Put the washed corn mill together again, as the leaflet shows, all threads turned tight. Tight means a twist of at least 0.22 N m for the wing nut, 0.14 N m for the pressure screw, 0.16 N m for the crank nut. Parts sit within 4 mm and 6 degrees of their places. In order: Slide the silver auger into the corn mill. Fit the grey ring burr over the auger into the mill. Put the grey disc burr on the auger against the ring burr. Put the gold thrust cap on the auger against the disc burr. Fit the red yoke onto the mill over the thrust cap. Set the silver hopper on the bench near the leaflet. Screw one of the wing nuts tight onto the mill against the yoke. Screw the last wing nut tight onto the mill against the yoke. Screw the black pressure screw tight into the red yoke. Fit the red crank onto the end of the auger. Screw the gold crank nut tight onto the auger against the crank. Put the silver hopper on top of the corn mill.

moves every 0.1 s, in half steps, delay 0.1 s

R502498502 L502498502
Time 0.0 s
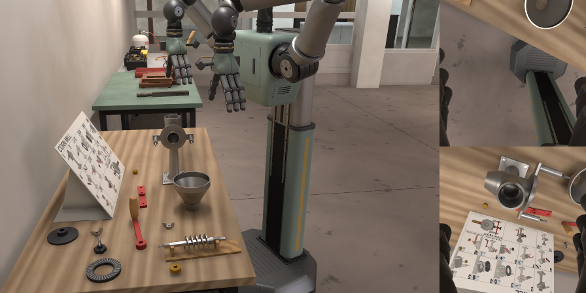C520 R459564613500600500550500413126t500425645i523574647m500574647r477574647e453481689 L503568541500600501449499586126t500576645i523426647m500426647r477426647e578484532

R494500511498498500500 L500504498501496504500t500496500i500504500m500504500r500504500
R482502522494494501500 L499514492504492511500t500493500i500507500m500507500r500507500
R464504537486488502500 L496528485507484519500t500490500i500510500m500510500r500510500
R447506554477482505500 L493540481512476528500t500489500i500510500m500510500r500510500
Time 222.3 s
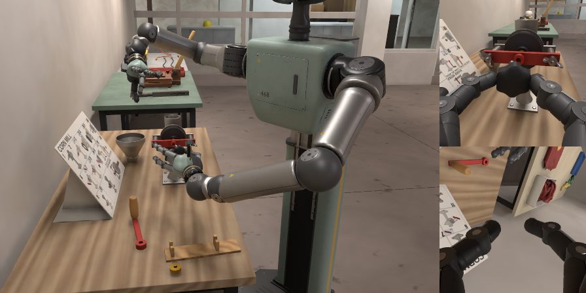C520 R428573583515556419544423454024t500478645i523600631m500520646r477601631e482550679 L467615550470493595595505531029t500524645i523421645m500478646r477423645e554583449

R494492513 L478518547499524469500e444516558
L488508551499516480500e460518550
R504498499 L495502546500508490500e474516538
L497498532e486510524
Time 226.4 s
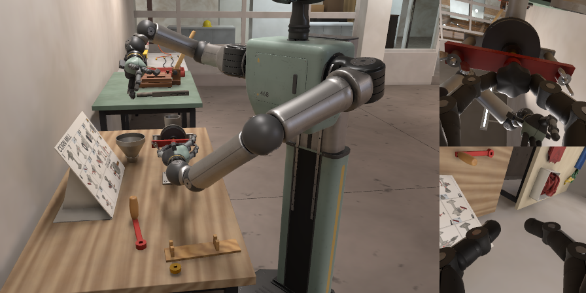C520 R425572587512557418544423453024t500478645i523600631m500520646r477601631e483549680 L460619576482501598402503482028t500524645i523421645m500478646r477422645e528570471

L506502503482500615500e506520503
L504502501482500615500e506520503
L504502501482500613500e503518505
L504502503482498613500e503516505
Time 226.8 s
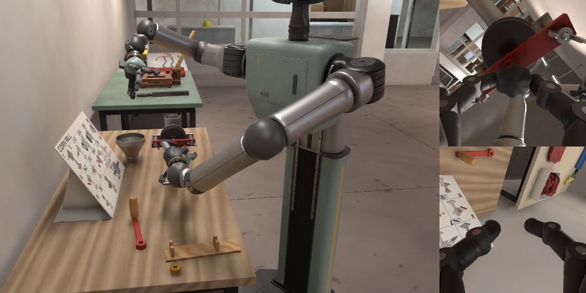C520 R425572587512557418544423453024t500478645i523600631m500520646r477601631e483549680 L461619576483498598434426487028t500524645i523422645m500478646r477422645e529574471

L504502501482500613500e503516507
L502502500482500613500e500512510
L502502502482500613500e498510510
L502500500483500611500
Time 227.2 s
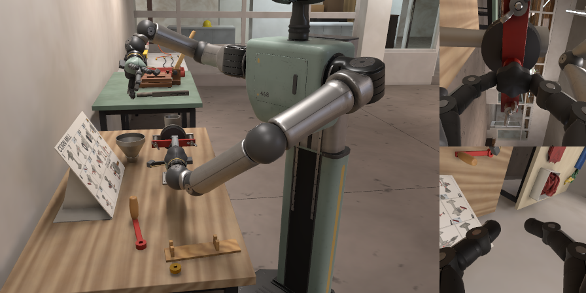C520 R425571587512557418544423453024t500478645i523600631m500520646r477601631e483549680 L461620576485496599512401498028t500524645i523422645m500478646r477422645e529576472

L502500500488500575500
L502500500495500530500
L502498500499500506500
hold
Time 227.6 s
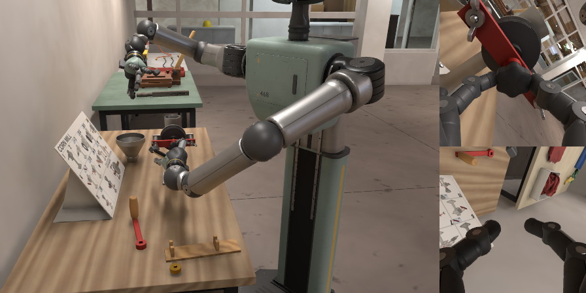C520 R425572587512557418544423453024t500478645i523600631m500520646r477601631e483549680 L460620576487496599562422505028t500524645i523422645m500478646r477422645e528576473

Lt500487496m500518494
L502498500500500498500t500495499m500508498
L504498501501500496500t500501500m500500501
L504498501502500490500m500499500
L504498503503500480500t500501500
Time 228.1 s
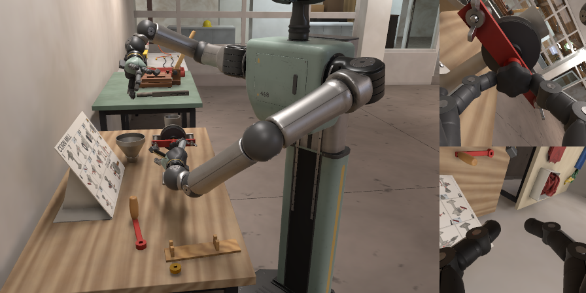C520 R425571587512557418544423453024t500478645i523600631m500520646r477601631e483549680 L460620576487496599561421505030t500525645i523422645m500477647r477422645e528575473

L504498503508500449500m500499499
L502496500513500415500t500502500i500498499m500498500r500498499
L504496499516500397500t500505500m500495500
L504496499517500393500m500496500
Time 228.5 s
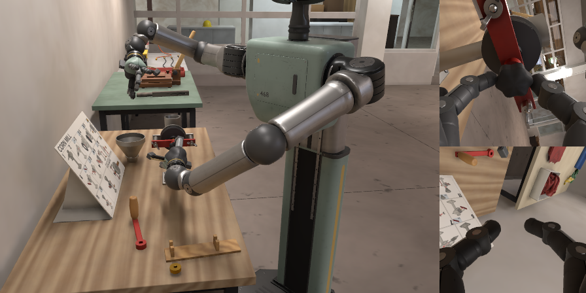C520 R425571587512557418544423453024t500478645i523600631m500520646r477601631e483549680 L460620576485496599527404500033t500526645i523421645m500476646r477422644e530577471

L502496498517498391500t500503500i500494497r500494497
L504496501517498393500t500501500i500486492r500488494
L504496501517500393500i500484490r500483490
L502496500517500391500i500485490
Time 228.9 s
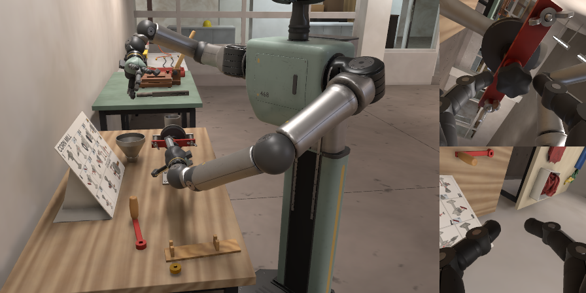C520 R425571587512557418544423453024t500478645i523600631m500520646r477601631e483549680 L461619576482497598449415489040t500530645i523415642m500472646r477416642e535582467

L502496500517500391500i500490493r500489492
L500496498517500393500i500493495r500492494
L500498500517500393500
L500498500517500393500i500498498
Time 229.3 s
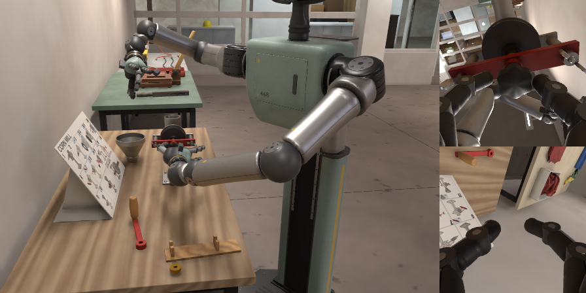C520 R425571587512557418544423453024t500478645i523600631m500520646r477601631e483549680 L460619576482500598403481482040t500530645i523399631m500472646r477400632e539587466

L500498498517500391500
L500498498516500395500
L502498500517500393500
L502498500517500393500i500497497
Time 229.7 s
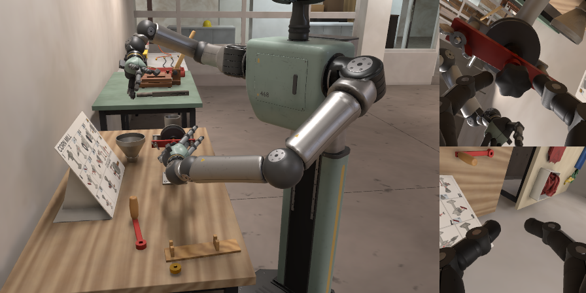C520 R425571587512557418544423453024t500478645i523600631m500520646r477601631e483549680 L460619575483503599420559485040t500530645i523399631m500472646r477398629e541592468

L500500500517500393500
L500500502517500393500
L502500500517500393500
L502500500517500393500
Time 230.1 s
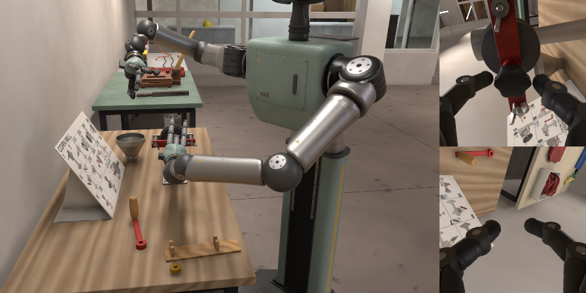C520 R425571587512557418544423453024t500478645i523600631m500520646r477601631e483549680 L460619576486504599489599495040t500530645i523399631m500472646r477398629e541596473

L502500500517500393500
L504500501516500395500
L504500501517500393500
L504500501517500393500t500499500i500498498m500501500
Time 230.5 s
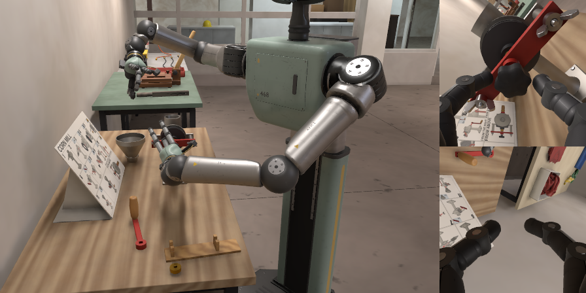C520 R425572587512557418544423453024t500478645i523600631m500520646r477601631e483549680 L460620576489502599565576506040t500530645i523399631m500472646r477398629e540601480

L504500501517500393500t500495500m500504500
L504500501516500397500m500505500
L504498501511500429500t500495500
Lt500495500m500504500
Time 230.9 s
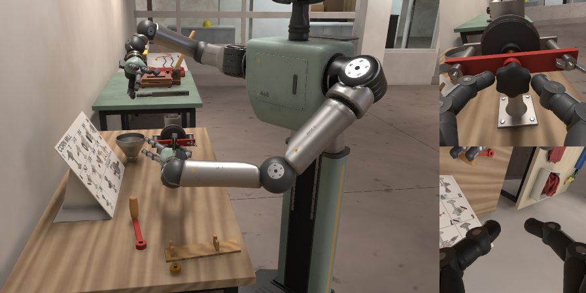C520 R425571587512557418544423453024t500478645i523600631m500520646r477601631e483549680 L460620576489499599599505511035t500527645i523400631m500475646r477398629e540604487

L504498499499500506500t500495500m500505500
L502498498497500522500t500498499m500503499
L502498500492500553500t500494498i500499499m500511497r500502501e495486481
L502496500486500587500t500488496i500503502m500518494r500505504
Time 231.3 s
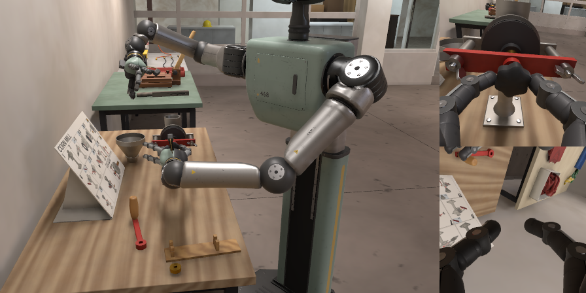C520 R425571587512557418544423453024t500478645i523600631m500520646r477601631e483549680 L460620576489499599599501511030t500525645i523400631m500476647r477398629e540605487

L502496498484500605500t500486495i500506505m500521492r500506505
L502496498483500609500t500486495i500506505m500522492r500506505
L504496499483500609500t500486495i500505503r500506505
L504494499483500609500i500504503r500507505
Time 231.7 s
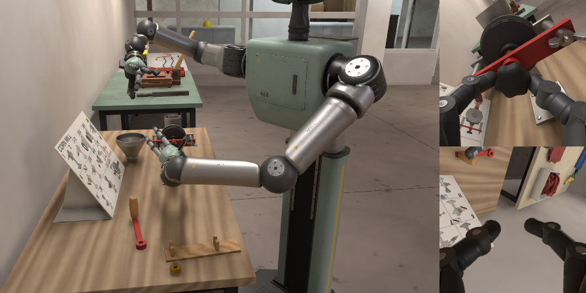C520 R425572587512557418544423453024t500478645i523600631m500520646r477601631e483549680 L460620576489501599574567507028t500523645i523406637m500478646r477403634e540601481

L504494499483502609500r500507505
L506494499483502607500i500505503r500506504
L506496499483500609500i500502501r500506504
L508496499483500609500
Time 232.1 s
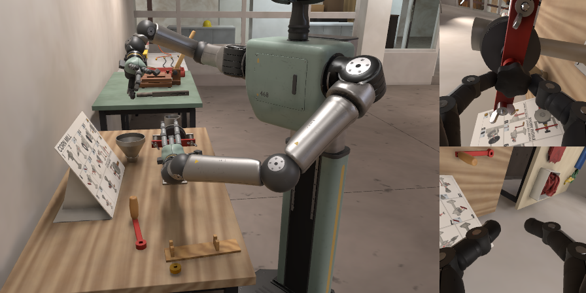C520 R425572587512557418544423453024t500478645i523600631m500520646r477601631e483549680 L459619576487503599502600497028t500523645i523410640m500478646r477411640e541597475

L508496499483500609500i500502501e496472473
L508498499483500607500i500504502r500501500e495472477
L508498499483500609500e495478483
L508500501481500608500i500504502
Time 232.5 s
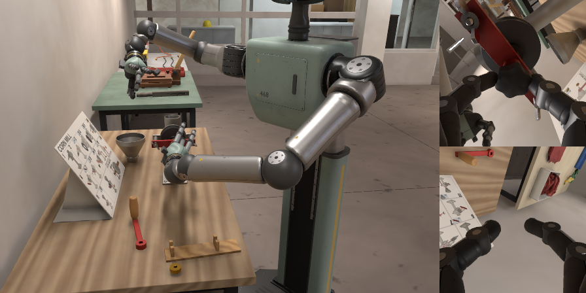C520 R425572587512557418544423453024t500478645i523600631m500520646r477601631e483549680 L460619576484503599429569486028t500524645i523414641m500478646r477415642e541592469

L508500499481500608500i500504502r500503501
L508500499483500609500i500504502r500504502
L506502501483500607500m500520492r500505502
L506502499483500607500i500503501r500505502
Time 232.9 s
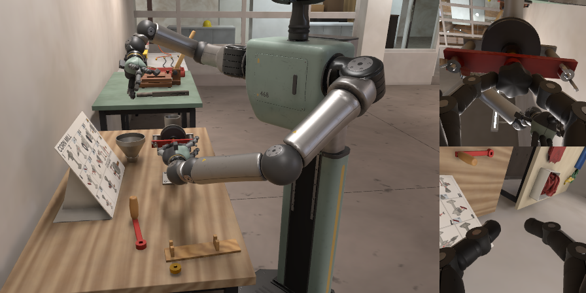C520 R425571587512557418544423453024t500478645i523600631m500520646r477601631e483549680 L460619576482501598402493482028t500524645i523418644m500479646r477417643e539588466

L504502499483500611500
L504502501483500611500
L504502499483500609500
L502502498483500609500
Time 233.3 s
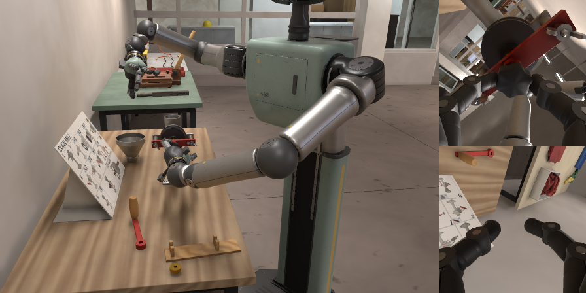C520 R425571587512557418544423453024t500478645i523600631m500520646r477601631e483549680 L461619576483498598438422487028t500524645i523421645m500479646r477422645e536583467

L502502500483500609500
L502500498483500609500
L500500498483500609500
L500500498483500607500
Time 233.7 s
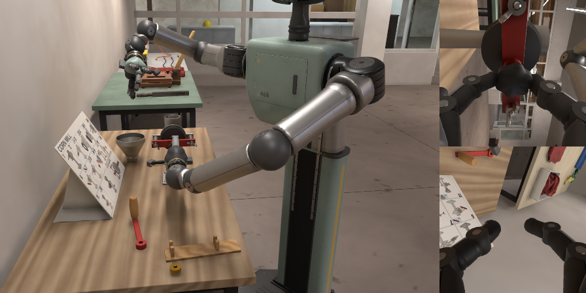C520 R425571587512557418544423453024t500478645i523600631m500520646r477601631e483549680 L461620576485496599514401498028t500524645i523421645m500479646r477422645e532579470

L502498498489500571500
L502498498496500528500
hold
hold
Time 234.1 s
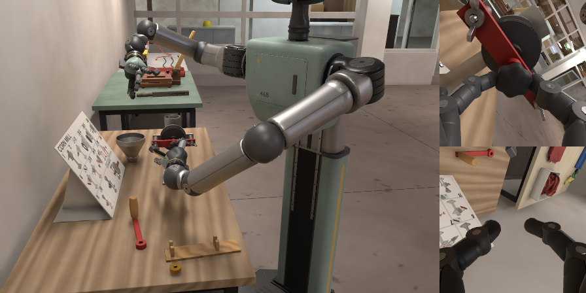C520 R425572587512557418544423453024t500478645i523600631m500520646r477601631e483549680 L460620576487497599562422506028t500524645i523421645m500479646r477422645e529576473

Lt500491497i500501500m500512496
L502498498503500494500t500498500i500501500m500502500
L502498498504500486500t500501500i500499500m500499500
L502498498504498474500i500499500
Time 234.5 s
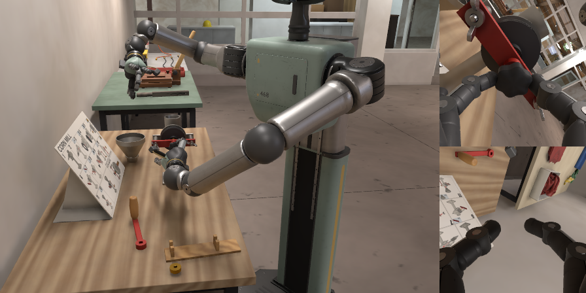C520 R425571587512557418544423453024t500478645i523600631m500520646r477601631e483549680 L460620576487496599560420505030t500525645i523422645m500477647r477422645e529577473

L504496501509498441500t500501500
L504496501515500405500m500499500
L504496501517500389500t500504500m500496500e516516488
L504496501518500387500t500505500i500489494m500494500r500489494
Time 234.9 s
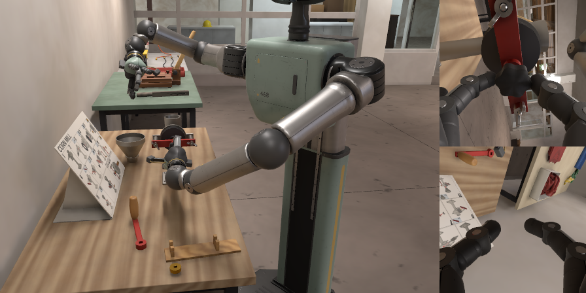C520 R425571587512557418544423453024t500478645i523600631m500520646r477601631e483549680 L460620576484496599511401498033t500526645i523421645m500476647r477422645e532579470

L504496501518500387500i500485491m500496500r500483491
L504496501518500387500t500502500i500484490r500485491
L504496501518500387500i500487491r500487491
L502496500517500389500i500491493r500491493
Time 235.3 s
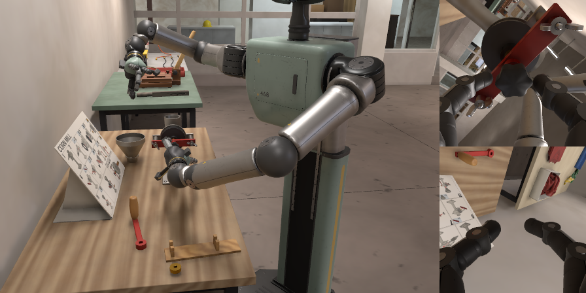C520 R425572587512557418544423453024t500478645i523600631m500520646r477601631e483549680 L460619576482498598433427486041t500531645i523407636m500472647r477407637e536583467

L502496500518500387500i500493495r500492494
L502496500518500387500
L500498500518500387500i500497498r500498498
L498498498517500389500
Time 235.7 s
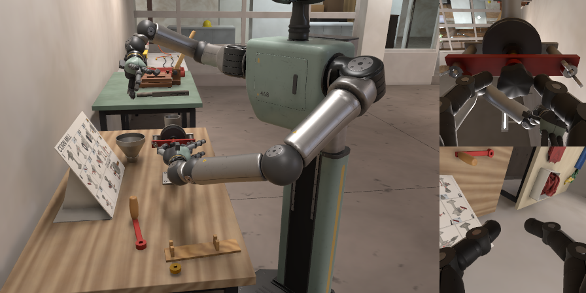C520 R425571587512557418544423453024t500478645i523600631m500520646r477601631e483549680 L460619576482501598402505482041t500531645i523398630m500472647r477398630e540588467

L500498500518500387500
L502498500518500385500r500498498
L502498500518500387500
L500500500518500387500
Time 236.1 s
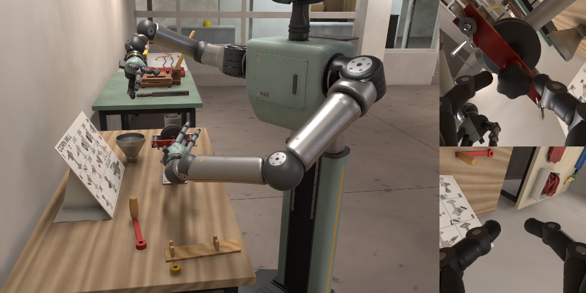C520 R425572587512557418544423453024t500478645i523600631m500520646r477601631e483549680 L460619576484503599440579488041t500531645i523398630m500472647r477400631e541593470

L500500500517500389500e492512525
L500500500517500389500
L502500500518500387500
L504500501518500387500
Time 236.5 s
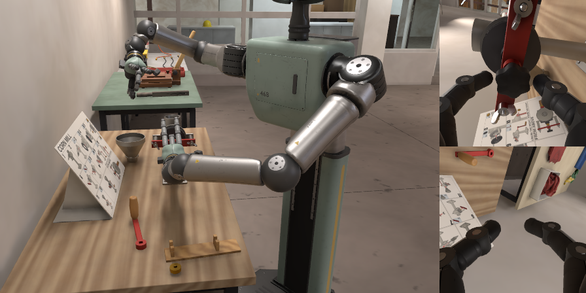C520 R425572587512557418544423453024t500478645i523600631m500520646r477601631e483549680 L459619576488503599521598500041t500531645i523398630m500472647r477399631e541597475

L504500501517500389500
L504500501518500387500t500498500m500502500r500498498
L502500500518500387500t500494500m500505500
L504500501516500397500
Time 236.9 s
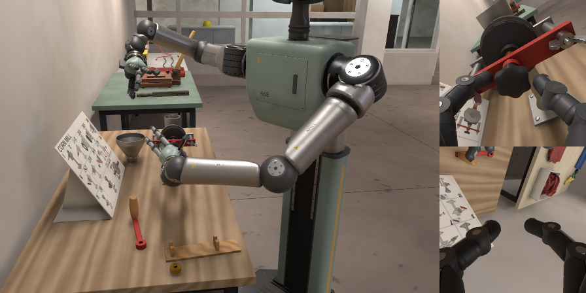C520 R425572587512557418544423453024t500478645i523600631m500520646r477601631e483549680 L460620576489500599587548509040t500530645i523398630m500472647r477400631e540602482

L504498501510500437500t500494500m500505500
L504498499503500482500t500494500m500505500
L502498498498500510500t500499500m500505500
L502498500496500528500t500496499m500505499
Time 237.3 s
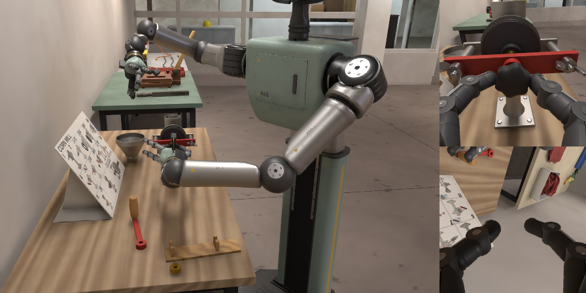C520 R425571587512557418544423453024t500478645i523600631m500520646r477601631e483549680 L460620576489499599599513511031t500525646i523398630m500476647r477400632e540604486

L502496500490500561500t500491497i500502502m500513495r500500499
L502496500485500595500t500485495i500505504m500520492r500503503
L502496500483500611500t500485495i500508507m500521492r500506505
L504496499482500613500t500484495m500521492r500506505e498476463
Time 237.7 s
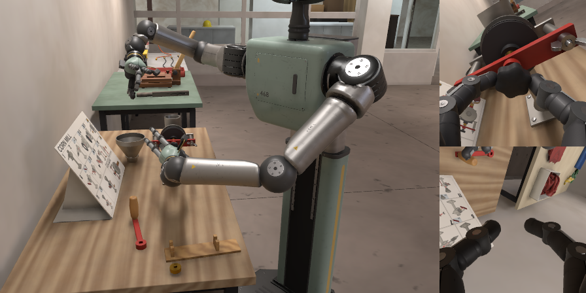C520 R425572587512557418544423453024t500478645i523600631m500520646r477601631e483549680 L459620576489501599578562508028t500524645i523401633m500478646r477403634e540602483

L504496499482500615500t500485495i500506505r500506504
L504496499482500615500i500507505r500505503
L504496499482500615500i500505503r500504502
L506496499482502613500r500506503
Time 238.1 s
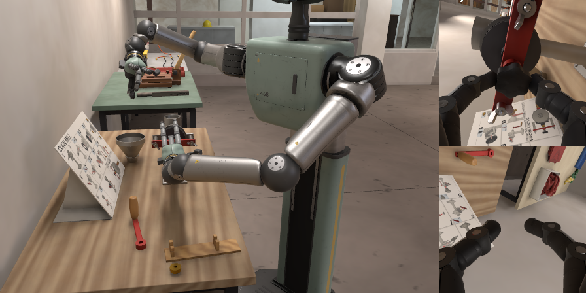C520 R425572587512557418544423453024t500478645i523600631m500520646r477601631e483549680 L459619576487503599504600497028t500524645i523410639m500478646r477410639e541597475

L506496499483500611500r500507504
L506496501482500613500i500497498r500507504
L508498499482500613500r500507503
L508498499482500615500
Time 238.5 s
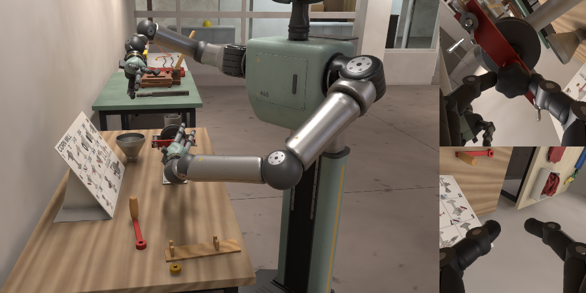C520 R425572587512557418544423453024t500478645i523600631m500520646r477601631e483549680 L460619576484503599428568486028t500524645i523415643m500478646r477417643e541593470

L508498501482500613500
L506500501482500615500
L506500499482500613500r500501501
L506500499482500613500
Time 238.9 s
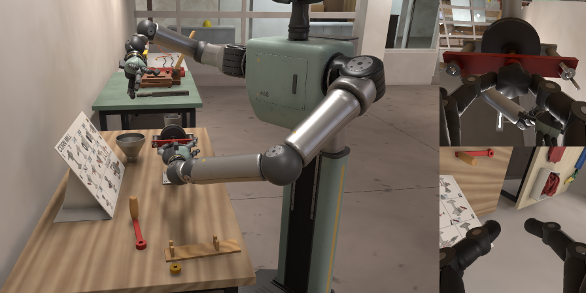C520 R425572587512557418544423453024t500478645i523600631m500520646r477601631e483549680 L460619576482501598402489482028t500524645i523414642m500478646r477422644e540589467

L506502501482500613500
L502508500480498614500
R502498500 L500506500480498614500e476474510
L498506500482498613500
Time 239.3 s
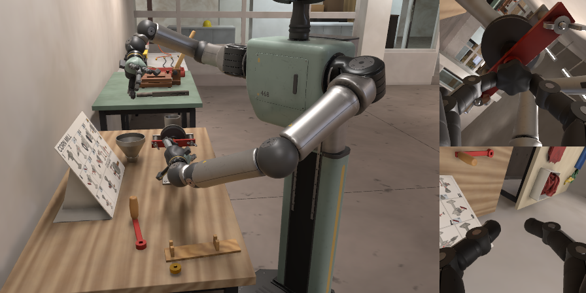C520 R425571587512557418544423453024t500478645i523600631m500520646r477601631e483549680 L461619576483498599445417489027t500523645i523414642m500479646r477422645e536584467

L498504500482498613500
L496504499482498613500
L496502499482500615500
L496500497483500607500
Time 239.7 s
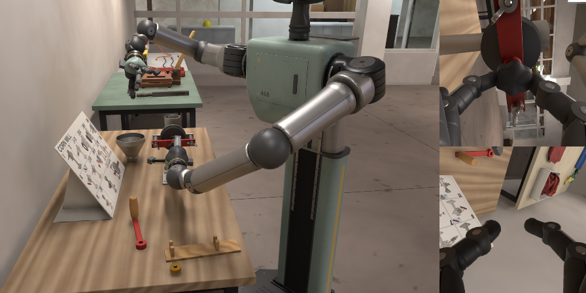C520 R425571587512557418544423453024t500478645i523600631m500520646r477601631e483549680 L461620576485496599526403500027t500523645i523414642m500479646r477422645e532579470

L496498499490500567500
L496496499496498526500
hold
hold
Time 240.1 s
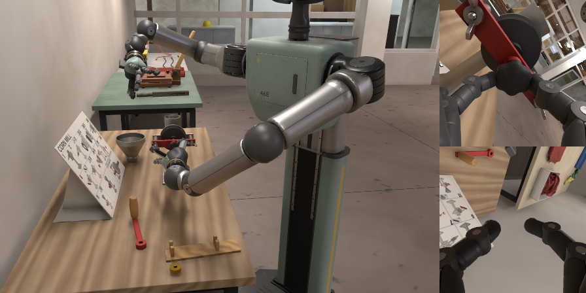C520 R425571587512557418544423453024t500478645i523600631m500520646r477601631e483549680 L461620576487497599563422506027t500523645i523414642m500479646r477422645e529576473

L498496500502500498500t500489497i500498499m500516495
L498496500503500494500t500496499i500499500m500506499
L498494500502498486500t500501500m500499500
L498494500504498472500i500501500
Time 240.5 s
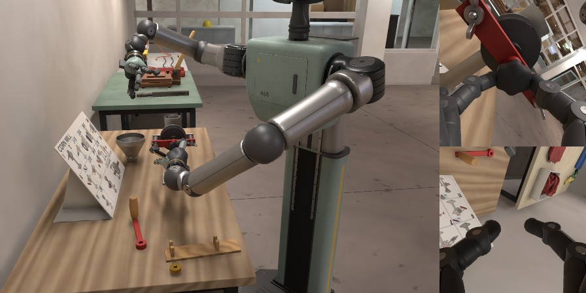C520 R425571587512557418544423453024t500478645i523600631m500520646r477601631e483549680 L461620576487496599560421505028t500524645i523413642m500478647r477422645e529577473

L498494500510500439500t500501500
L500496500515500403500m500500499
L502496500518498385500t500503500i500496497m500498500r500498499
L504498501518498383500t500505500i500494496m500495500r500491495
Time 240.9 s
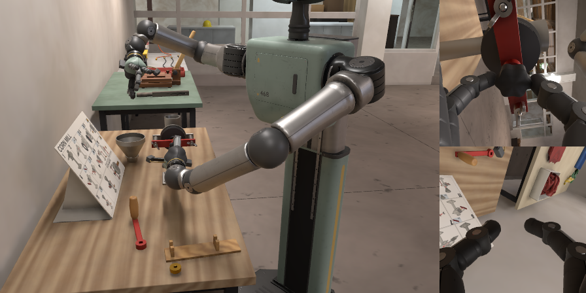C520 R425571587512557418544423453024t500478645i523600631m500520646r477601631e483549680 L460620576485496599511401498032t500526645i523419645m500476646r477422645e531579470

L504496501518500385500t500506499i500488492r500486492
L504496501518500385500t500503499i500482488r500484490
L502496500518500385500t500501500i500484489r500487491e513516494
L502496500518500385500i500490493r500490493
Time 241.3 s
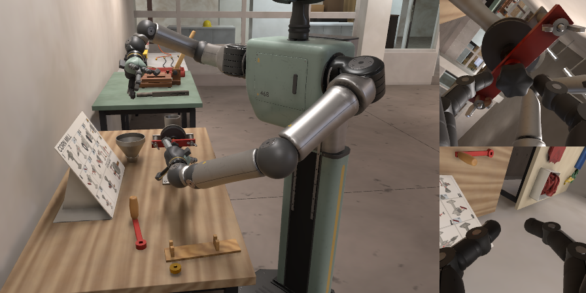C520 R425571587512557418544423453024t500478645i523600631m500520646r477601631e483549680 L460619576482498598431429486041t500531645i523409639m500472646r477408637e537584467

L502496500518500385500r500493495
L500496500518500385500i500496496r500495496
L500498500518500385500i500495496r500497497
L500498498518500385500i500495495
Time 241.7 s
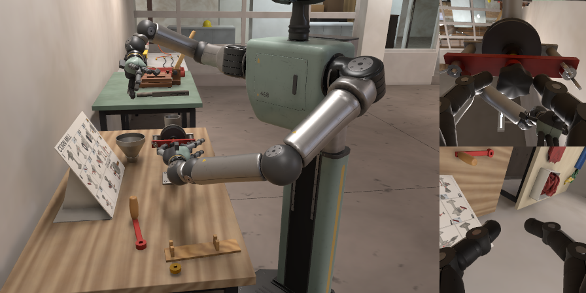C520 R425571587512557418544423453024t500478645i523600631m500520646r477601631e483549680 L460619576482501598402509482041t500530645i523402633m500471647r477400631e539588467

L500498498518500383500r500498499
L500498500518500383500
L502498502518500385500i500499499
L502498500518500385500
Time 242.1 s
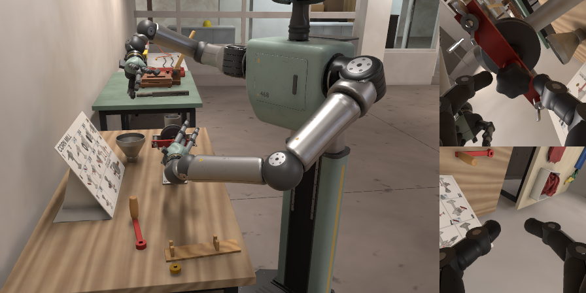C520 R425571587512557418544423453024t500478645i523600631m500520646r477601631e483549680 L460619576485503599445582488041t500530645i523398629m500471647r477397629e541594470

L502500500518500385500
L500500500518500385500
L502500500518500383500
L502502500518500385500
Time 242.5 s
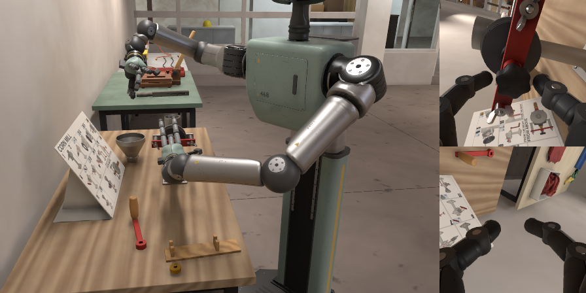C520 R425571587512557418544423453024t500478645i523600631m500520646r477601631e483549680 L459619576488503599528596501041t500530645i523397629m500471647r477397629e541598476

L504500501518500387500e493510529
L504500501518500387500t500498500m500502500
L504500501518500385500t500494500m500505500
L504500501517500393500
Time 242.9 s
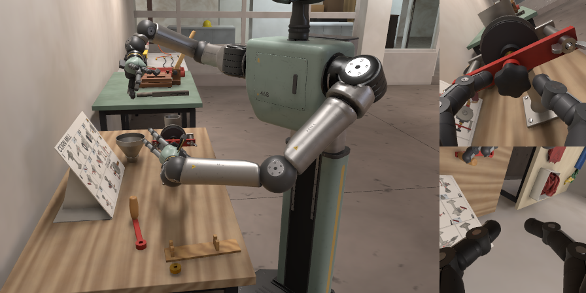C520 R425571587512557418544423453024t500478645i523600631m500520646r477601631e483549680 L460620576489500599591540510040t500530645i523397629m500472646r477397629e540602483

L504498501510500435500t500494500m500505500
L504498499503500482500t500494500m500505500
L502498498498500510500t500499500m500501500
L502498500496500528500t500495498i500502502m500508497r500501501
